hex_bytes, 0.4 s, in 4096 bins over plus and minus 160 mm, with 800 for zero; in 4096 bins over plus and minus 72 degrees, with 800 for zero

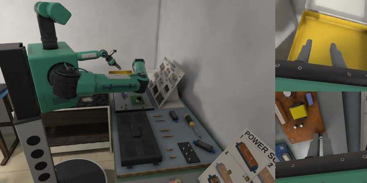R 23 626 1312, 1 100 1, 100 -1 9, 8. L -163 588 1693, 69 71 17, 24 0 -97, 42. Base. Camera 684, 1 45 89, 100 -3 0

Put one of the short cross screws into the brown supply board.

8327EA800800800800FFF8008008008008008009E6800800800
